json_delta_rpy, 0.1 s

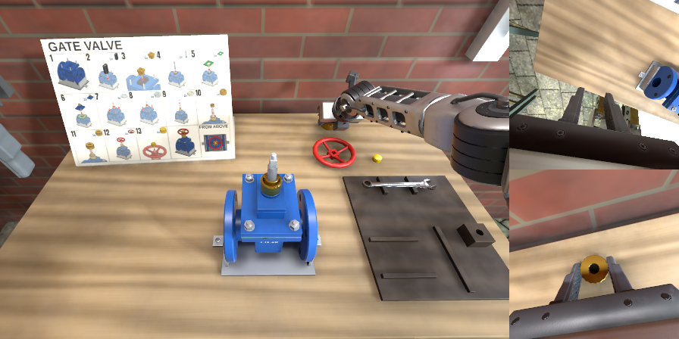R 723 -229 12, 63 1 -78, 1 -100 0, 41. L 300 284 274, 0 0 -100, 17 -99 0, 33. Base. Head 0 49. Camera 118 0 476, 66 0 -75, 0 -100 0

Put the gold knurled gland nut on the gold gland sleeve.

{"right": {"position": {"x": -7.3, "y": 4.1, "z": 12.4}, "rotation": {"roll": 0.0, "pitch": 0.0, "yaw": -0.2}, "grip": 0.33}}
